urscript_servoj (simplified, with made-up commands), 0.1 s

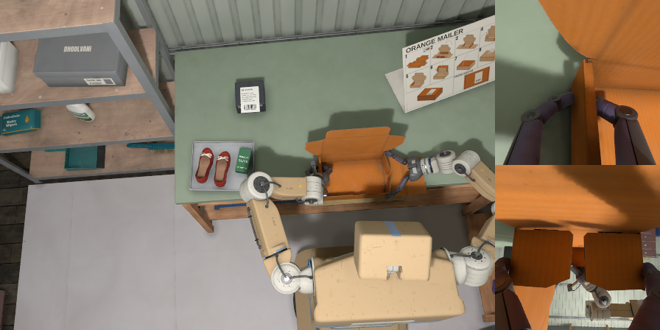R joints 63 47 -70 89 -45 31 -47, 424 -112 827, 1 91 -42, -100 1 0, 126, tips 0 -93 134, 0 91 135. L joints 104 20 -118 118 -55 -46 -83, 475 123 812, 67 -18 -72, 1 -97 24, 4, tips 0 11 144, 0 -10 143. Torso joints 387. Base. Camera -107 270 2620, 32 7 -94, -5 -99 -9
right: servoj([1.0925, 0.8146, -1.2143, 1.5607, -0.7897, 0.5365, -0.8192])
right: rq_move(0)
right: set_thumb([0.000, -0.093, 0.134])
right: set_index([0.000, 0.091, 0.135])
left: servoj([1.8133, 0.3464, -2.0574, 2.0654, -0.9546, -0.7960, -1.4453])
left: rq_move(248)
left: set_thumb([0.000, 0.011, 0.144])
left: set_index([0.000, -0.010, 0.143])
set_torso([0.387])
set_base([0.000, 0.000, 0.0000])

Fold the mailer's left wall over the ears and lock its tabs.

right: servoj([1.0897, 0.8139, -1.2131, 1.5635, -0.7863, 0.5302, -0.8156])
right: set_thumb([0.000, -0.092, 0.135])
right: set_index([0.000, 0.089, 0.136])
left: servoj([1.8330, 0.1995, -2.0612, 2.0033, -1.1375, -0.7379, -1.3159])
left: rq_move(255)
left: set_thumb([0.000, -0.007, 0.134])
left: set_index([0.000, 0.018, 0.127])
set_base([0.000, 0.000, 0.0001])
